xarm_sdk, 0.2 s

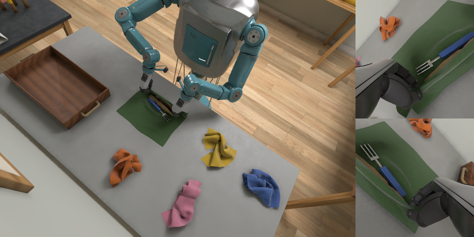R 429 -109 857, -31 -1 -95, 95 1 -31, 0, tips 16 42 122, 21 55 124, 4 57 124. L 431 116 857, -31 1 -95, -95 0 31, 1, tips 15 -41 122, 20 -55 124, 4 -57 124. Base. Camera 949 357 1792, -44 -20 -87, -60 79 12
right.set_servo_cartesian([429.5, -108.5, 857.2, -162.1, 0.3, 90.4])
right.set_gripper_position(0)
right.move_thumb(16.0, 41.5, 121.7)
right.move_index(21.3, 55.4, 123.7)
right.move_middle(4.3, 57.0, 123.8)
left.set_servo_cartesian([430.7, 116.2, 857.2, 162.1, 0.5, -90.0])
left.set_gripper_position(4)
left.move_thumb(15.4, -40.9, 122.1)
left.move_index(20.4, -55.4, 123.8)
left.move_middle(4.4, -57.3, 124.1)
base.move(0.0, 0.0, 0.0)

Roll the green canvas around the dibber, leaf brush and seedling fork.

right.set_servo_cartesian([432.3, -108.5, 858.2, -161.6, 0.3, 90.4])
right.move_thumb(16.1, 44.0, 120.9)
right.move_index(21.0, 53.6, 123.5)
right.move_middle(4.3, 56.8, 123.8)
left.set_servo_cartesian([434.6, 116.0, 857.3, 161.6, 0.0, -90.0])
left.set_gripper_position(0)
left.move_thumb(15.9, -43.6, 121.1)
left.move_index(20.3, -52.6, 122.9)
left.move_middle(4.4, -57.1, 124.0)
base.move(0.0, -0.1, 0.0)
